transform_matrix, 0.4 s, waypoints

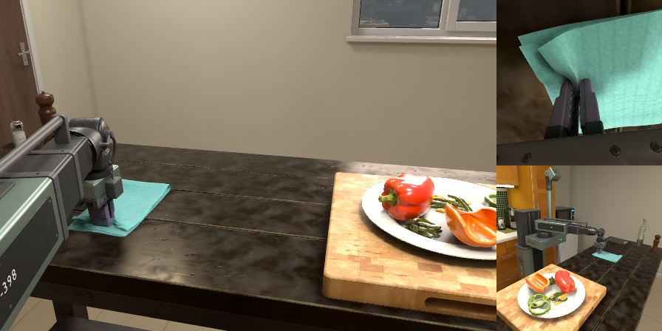R 582 168 15, 3 0 -100, 100 2 3, 7. Base. Camera -111 -317 453, 90 22 -38, 24 -97 -1
matrix: -0.016 0.999 0.031 0.582 1.000 0.016 -0.001 0.168 -0.001 0.031 -1.000 0.015; gripper: 0.007
base: 0.000 0.000 0.000

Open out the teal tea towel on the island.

matrix: -0.008 1.000 0.023 0.582 1.000 0.008 -0.005 0.168 -0.005 0.023 -1.000 0.048; gripper: 0.004
base: 0.000 0.000 -0.001
